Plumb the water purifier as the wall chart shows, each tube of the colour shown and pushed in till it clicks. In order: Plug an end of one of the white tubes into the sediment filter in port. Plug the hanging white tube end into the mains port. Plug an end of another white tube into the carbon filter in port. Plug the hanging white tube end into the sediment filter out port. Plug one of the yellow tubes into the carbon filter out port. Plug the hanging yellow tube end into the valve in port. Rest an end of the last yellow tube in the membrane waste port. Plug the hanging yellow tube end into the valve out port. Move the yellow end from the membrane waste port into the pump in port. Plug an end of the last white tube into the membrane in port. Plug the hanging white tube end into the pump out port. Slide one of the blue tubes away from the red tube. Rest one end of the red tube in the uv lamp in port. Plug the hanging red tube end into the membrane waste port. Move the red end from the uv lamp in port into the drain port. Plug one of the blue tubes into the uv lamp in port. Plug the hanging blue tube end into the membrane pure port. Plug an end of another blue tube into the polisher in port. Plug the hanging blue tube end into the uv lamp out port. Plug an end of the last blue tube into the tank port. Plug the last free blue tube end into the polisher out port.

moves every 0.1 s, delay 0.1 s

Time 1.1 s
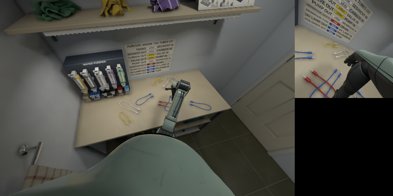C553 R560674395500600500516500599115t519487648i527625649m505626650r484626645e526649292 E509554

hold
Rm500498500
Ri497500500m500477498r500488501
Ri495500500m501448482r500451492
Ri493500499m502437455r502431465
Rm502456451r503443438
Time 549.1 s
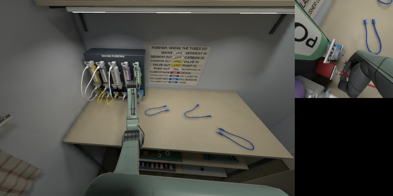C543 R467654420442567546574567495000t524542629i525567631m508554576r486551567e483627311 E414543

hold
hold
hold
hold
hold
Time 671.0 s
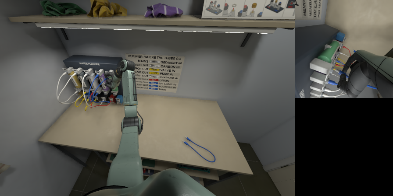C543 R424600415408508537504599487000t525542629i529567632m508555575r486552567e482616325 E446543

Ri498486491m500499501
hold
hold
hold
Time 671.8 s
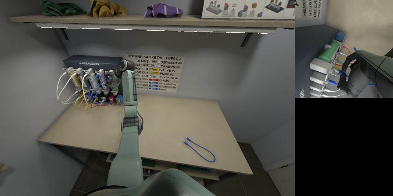C543 R424600415408508537504599487000t525542629i529567631m508554575r486552567e482616325 E446543

hold
hold
hold
hold
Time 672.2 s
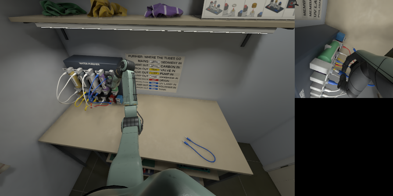C543 R424600415408508537504599487000t525542629i529567631m508554575r486552567e482616325 E446543

hold
hold
hold
hold
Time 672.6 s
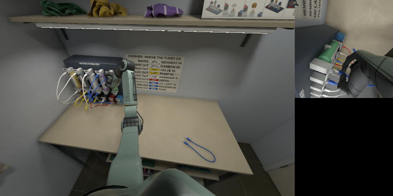C543 R424600415408508537504599487000t525542629i529567631m508554575r486552567e482616325 E446543

hold
hold
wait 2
R500500499500497500500
R500500499500493499500
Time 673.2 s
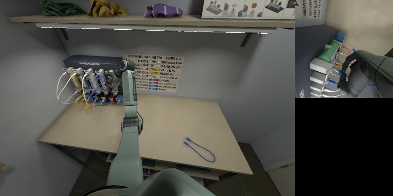C543 R424600414407508536504599487000t525542629i529567631m508554575r486552567e482616326 E446543

R501499501499490499500
R502499502499489499500
R502499503500492500500
R501499505500496500500
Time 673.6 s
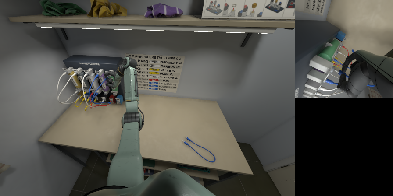C543 R424600414403510523507599487000t525542629i529567631m508554575r486552567e483610328 E446543

R500500505
R500500504
hold
hold
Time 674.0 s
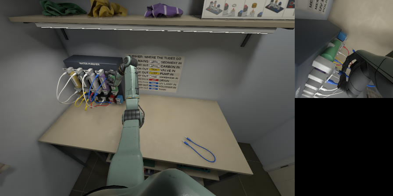C543 R424600416403510521507599487000t525542629i529567631m508554575r486552567e483607330 E446543

Rt504515492
hold
Rt504517490i499484489r500499501
Rt505522487i500480486
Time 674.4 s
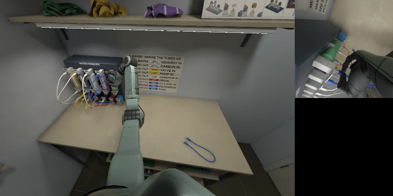C543 R424600416403510521507599487000t525542629i529567631m508554575r486552567e483607330 E446543

Rt505524485i502478484
Rt505527484i504477484
Rt505529481i506476482
Rt504526484i505478485r500500499
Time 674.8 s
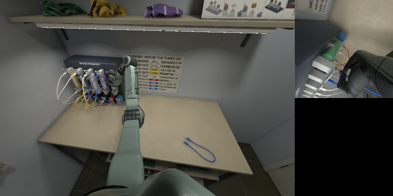C543 R424600416403510521507599487000t526542629i525567631m508554575r486552568e483607330 E446543

Rt504528481i506475482
hold
hold
hold
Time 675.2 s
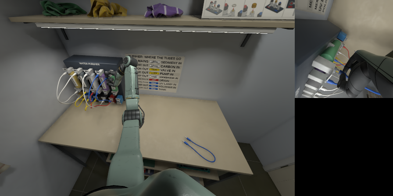C543 R424600416403510521507599487000t526542629i525567631m508554575r486551567e483607330 E446543

hold
hold
hold
hold
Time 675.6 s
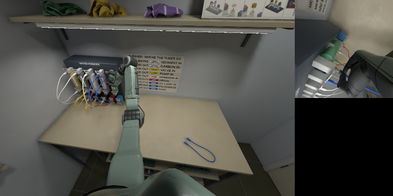C543 R424600416403510521507599487000t526543629i525567631m508554575r486551567e483607330 E446543

hold
hold
R500499499t503526483i506476483
R500499498t503523486i505479486
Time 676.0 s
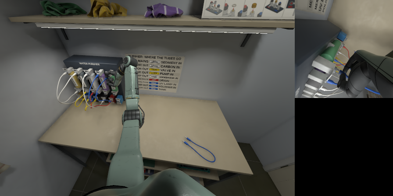C543 R424600416403510521507599487000t526543629i525567631m508554575r486551567e483607330 E446543

R499499497t502519489i504483489r500501500
R499499496t501515492i503487492m500501498r500501499
R499499497t501510495i502491495m500501497r500501498
Rt499506497i500494497r500501498
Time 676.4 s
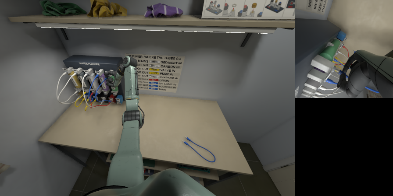C543 R424600415403510521507599487000t526542629i527567632m508555574r486552566e483608330 E446543

Rt499505497i498493496m501500500r500501500
Ri500494496m500500502r500500501
Ri501494497
Ri501495497r500499501
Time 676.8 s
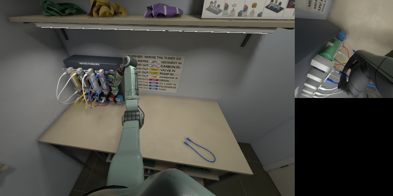C543 R424600415403510521507599487001t524541629i524567631m508555574r486553566e483608330 E446543

hold
Rm500499501
Rt501505498
hold
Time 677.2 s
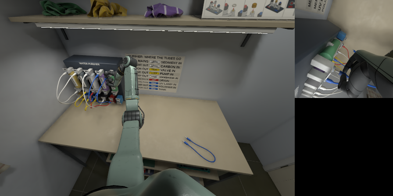C543 R424600415403510521507599487000t524542629i524568631m508554575r486552567e483608330 E446543

hold
hold
R500500499503504499500
R501500498505507499500
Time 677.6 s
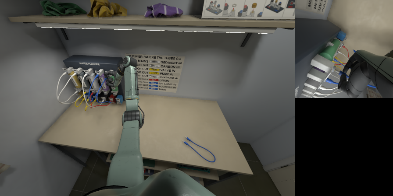C543 R424599415403510522507599488000t524542629i524568631m508554576r486552567e483608330 E446543

R500501500505506500500i501494497
R501500504504505500500t501507497i501493496
R501501505t501506498i501494497
R501501505t501505498
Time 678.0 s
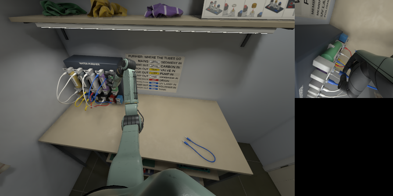C543 R424600416405509531507600494000t524542629i524568631m508554576r486552567e482614327 E446543

hold
R500499501
hold
hold
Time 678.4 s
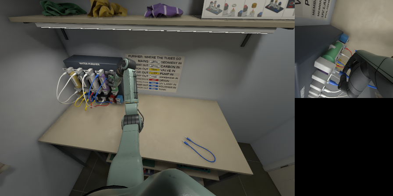C543 R424600417405509531507600494000t523541629i524568631m508554576r486552567e482613327 E446543

hold
hold
hold
hold
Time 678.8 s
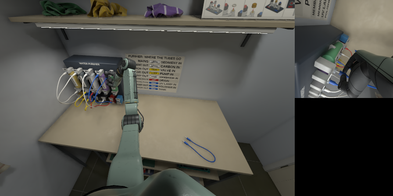C543 R424600417405509531507600494000t523541629i524568631m508554576r486552567e482613327 E446543

R500500501501501499500
R500499502
R501500503501501500500
R502502504t501506497i501493496
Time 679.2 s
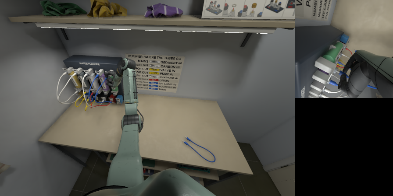C543 R425600418406509532508600495000t523542629i524568631m508554576r486552567e482614327 E446543

R502502505t501507497i501492496
R500500505t502508496i502491495
R500499504t503510496i502490494
Ri502489494
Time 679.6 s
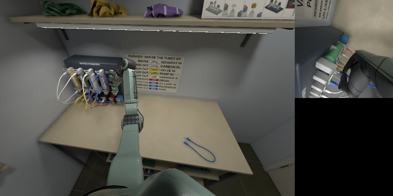C543 R425600419406509532508600495000t522542628i524568631m508554576r486552567e482613327 E446543

Rt503511495i502488493
hold
hold
hold
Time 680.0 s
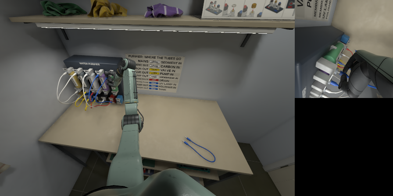C543 R425600419406509532508600495000t522542628i524568631m508554576r486552567e482613327 E446543

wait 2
R502500503
R502499502
R503499502
R503499502
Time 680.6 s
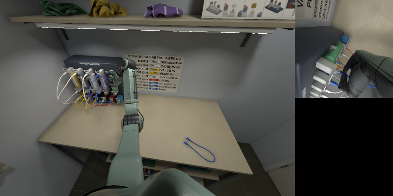C543 R425600418406509533508600495000t522542628i524568631m508554576r486552567e482613327 E446543

R503499502
R503500502
R502500503
R501500504
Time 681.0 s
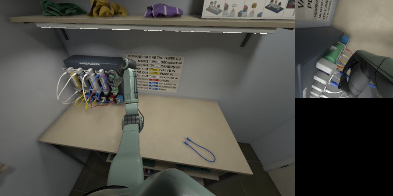C543 R426600419406509532508600495000t523542628i524567631m508554576r486552567e483613327 E446543

hold
hold
hold
hold
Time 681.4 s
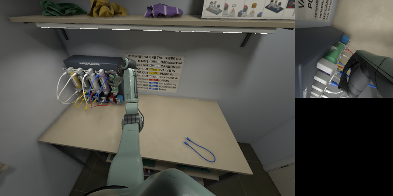C543 R425600419406509532508600495000t523542628i524567631m508554576r486552567e483613328 E446543

hold
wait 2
R500500500
hold
hold
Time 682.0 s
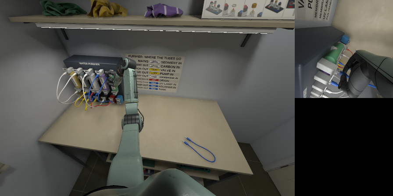C543 R425600419406509533508600495000t523542628i524567631m508554576r486552567e483613327 E446543

hold
R501500501t502508497i502491495
Rt501503499i501497498
R501500502t500499500i500501500
hold
Rt500498500
R500499500i500501500
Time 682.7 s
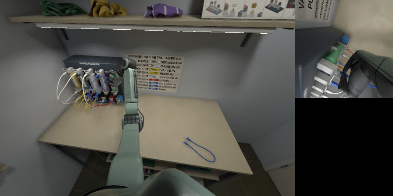C543 R426600419406509533508600495001t523541629i524569632m508554576r486552567e483613327 E446543

Rt500497500i499503500
Rt500494500i499509499m500499504r500499504
R500500500t500496500m500499507r500497507
Rt500499500i500504499m500500507r500497508
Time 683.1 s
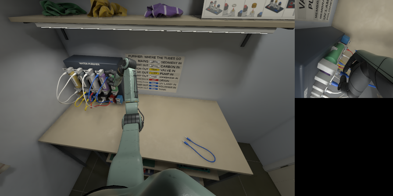C543 R426599419406509533508600495007t523538628i524573631m508553577r486551568e483612328 E446543

Rm500500507r500499507
Ri500499500m500500507r500500505
R500500499500501500500i500499500r500500504
R498500499499503501500m500500503
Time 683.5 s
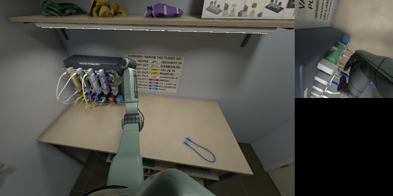C543 R426600419406509532508600495010t523536628i524577630m508553587r486549577e483612328 E446543

R496500498499504501500
R495501497499505501500
R495501498499506501500
R497500499
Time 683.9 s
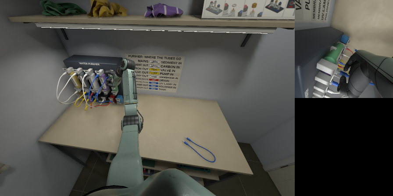C543 R424600419408508538506600493009t523536628i524577631m508553589r486548580e482615326 E446543

hold
hold
Ri500498500
Rt499504500i500495500
hold
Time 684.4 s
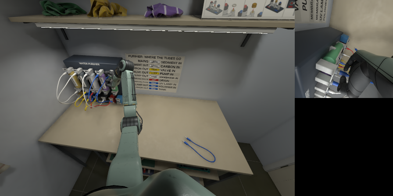C543 R424600419409508541505600493009t523536628i524576631m508553589r486548580e481616325 E446543

Ri501495500
Rt500502500i500495500
Rt500497500i500495500
Rt501503498i501496497
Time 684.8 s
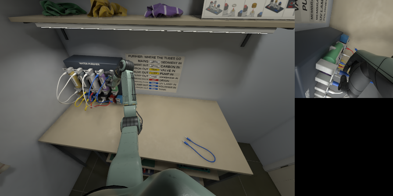C543 R424600419409508541505600493002t522540629i524570631m508553589r486548580e481616325 E446543

Rt502515492i503486491m500500497r500500497
Rt504525486i505479484m500500496r500500496
Rt503525485i505477484m500500496
Rt504526486i506475484m500500496r500500497
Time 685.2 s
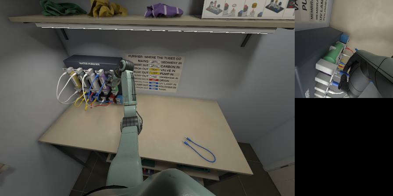C543 R424600419409508541505600493000t522542627i525568629m508553587r486549577e481616325 E446543

Rt504525486m500500496r500500497
Rm500500496r500500497
Rm500500496r500501497
Rm500500496r500501497
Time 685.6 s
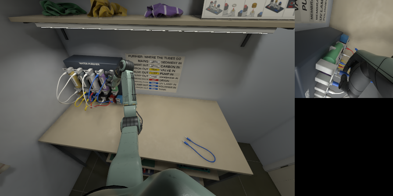C543 R424600419409508541505600493000t522543627i525568630m508553581r486549573e481616325 E446543

hold
Rm500501497r500501497
hold
hold
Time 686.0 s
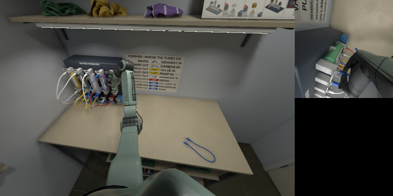C543 R424600419409508541505600493000t522543627i525568630m508553577r486550570e481616325 E446543

Rr500502499
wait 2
R500499501
R500499504
R501498507
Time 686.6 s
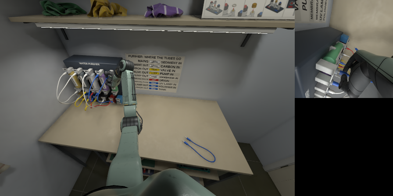C543 R424600419409508541505600493000t522543627i525568630m508554576r486552568e481616325 E446543

R502497511
R502496515
R503496518
R502494516
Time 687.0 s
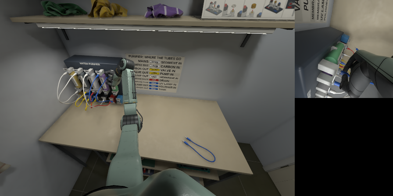C543 R424599422409508541505600492000t520544627i524568630m508554576r486552568e481613328 E446543

R501492511
R501492511
hold
hold
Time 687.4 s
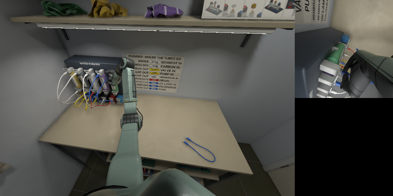C543 R425599423409509541505599491000t518545626i524570631m508554576r486552568e482612329 E446543

R500493510
R500495508
R500497504
R499499501
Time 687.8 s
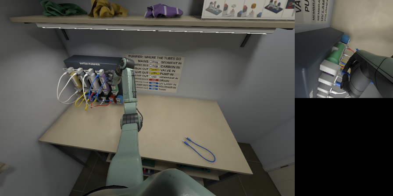C543 R424599423409508541505599491000t518545626i524570631m508554576r486552568e481612328 E446543

R499502497
R499503496
hold
R498501497t506525485i506475482
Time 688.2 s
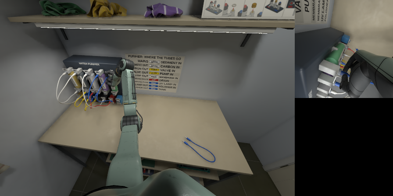C543 R424600421409508541505600493000t520543627i524568631m508554576r486552568e481614326 E446543

hold
hold
hold
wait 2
R499499499
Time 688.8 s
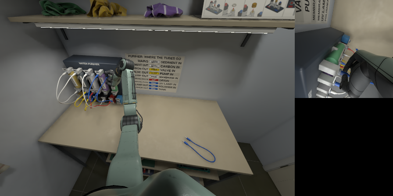C543 R424600421409508541505600493000t520543627i525568631m508554576r486552568e481614326 E446543

hold
hold
hold
R500500499
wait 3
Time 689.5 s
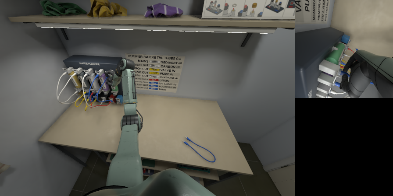C543 R424600422409508541505600493000t519544627i524568631m508554576r486552568e481614327 E446543

R500500500
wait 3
Rt505520488i504479486
R499500498t502508496i502491496
R499501497t500499500i500499500
Ri499500500
R498500498i499501499
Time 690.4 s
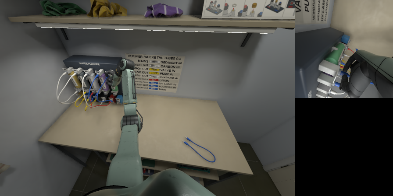C543 R424600421409508541505600493001t519541627i525569631m508554576r486552568e481614326 E446543

Rt500501499
Rt500499499i500502499
Rt500494500i499507499m500499503r500499503
Rt502489501i499512499m500500507r500498506
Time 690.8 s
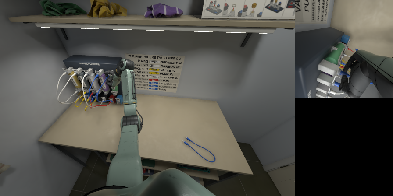C543 R424600421409508541505600493003t519540627i524570631m508554576r486552568e481614326 E446543

Rt503489502i499509500m500500507r500499506
Rt502496502m500500507r500499506
Rt501501501m500499506r500498505
Rm500499505r500498505
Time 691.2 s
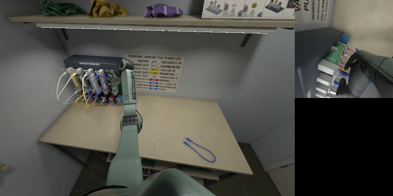C543 R424600421409508541505600493019t522529629i523581630m508553584r486550575e481614326 E446543

hold
hold
R504499498
R509500496
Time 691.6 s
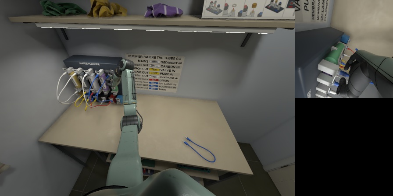C543 R424600421409508541505600493016t522531629i523581630m508552589r486548580e481614326 E446543

R516507491498501502500
R521515486494502505500
R521529480489504508500
R518542475485505511500
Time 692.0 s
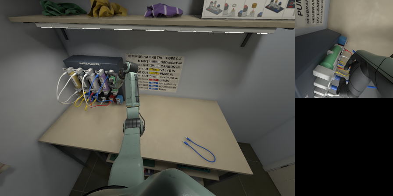C543 R430603417410507542502599488016t522531629i523581630m508552589r486548580e485619324 E446543

R512550472483506513500
R506552471482506514500
R502553470481506514500
R500552470481507514500
